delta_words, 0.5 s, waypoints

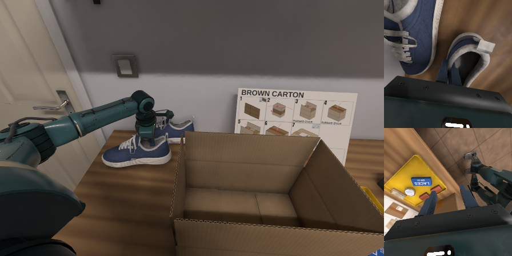R 468 371 42, -18 98 10, -46 1 -89, 55. L -163 491 534, 0 99 15, 5 15 -99, 5. Base. Head 27 38. Camera 553, 0 62 79, 100 0 0

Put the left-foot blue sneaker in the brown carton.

R right 0 L right 34 up 176 near 41 tipnear 1 close 5 B500500500
